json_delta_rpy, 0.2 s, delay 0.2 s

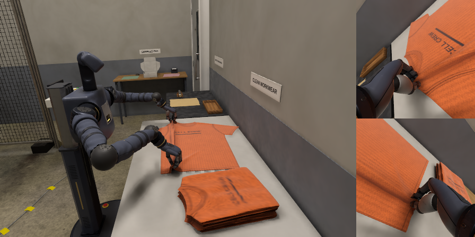R 485 -220 862, -1 0 -100, 100 0 -1, 0, tips 15 37 125, 21 51 126, 5 50 125, -12 47 122, -27 49 109. L 483 395 862, -1 0 -100, -100 -1 1, 1, tips 16 -41 124, 20 -58 125, 3 -56 126, -12 -51 121, -27 -53 109. Base. Camera 490 -1223 1499, 3 93 -36, 100 -5 -5

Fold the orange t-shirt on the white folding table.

{"right": {"position": {"x": 11.8, "y": 0.8, "z": 14.4}}, "left": {"position": {"x": 11.5, "y": 0.1, "z": 14.4}, "grip": 0.00}}
